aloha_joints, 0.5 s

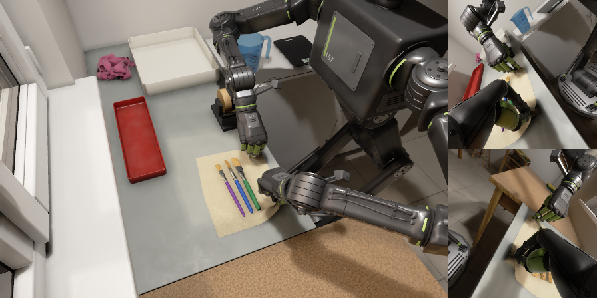R joints 62 32 -82 116 70 -55 -7, 339 30 25, 0 4 -100, 4 100 4, 0, tips 15 45 124, 25 47 125, 3 44 124, -10 40 61, -21 40 55. L joints 74 69 -92 117 107 -51 -52, 354 199 36, -1 -1 -100, -3 100 -1, 0, tips 15 -32 124, 22 -44 123, 7 -44 124, -10 -42 56, -22 -42 51. Torso joints 436. Base. Camera 638 548 743, -23 -60 -77, -94 35 1
[1.288, 1.212, -1.600, 2.049, 1.862, -0.892, -0.914, 0.00, 0.015, -0.032, 0.124, 0.022, -0.044, 0.123, 0.007, -0.044, 0.124, -0.010, -0.042, 0.056, -0.022, -0.042, 0.051, 1.089, 0.560, -1.439, 2.033, 1.218, -0.952, -0.115, 0.00, 0.015, 0.045, 0.124, 0.025, 0.047, 0.125, 0.003, 0.044, 0.124, -0.010, 0.040, 0.061, -0.021, 0.040, 0.055, 0.436, 0.000, 0.000, 0.000]

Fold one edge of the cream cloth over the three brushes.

[1.288, 1.212, -1.600, 2.049, 1.862, -0.892, -0.914, 0.00, 0.017, -0.049, 0.118, 0.021, -0.038, 0.121, 0.005, -0.039, 0.120, -0.010, -0.042, 0.056, -0.021, -0.041, 0.051, 1.113, 0.559, -1.422, 2.035, 1.249, -0.971, -0.114, 0.00, 0.017, 0.061, 0.117, 0.021, 0.039, 0.121, 0.005, 0.038, 0.120, -0.010, 0.041, 0.057, -0.021, 0.041, 0.052, 0.436, 0.000, 0.000, 0.000]
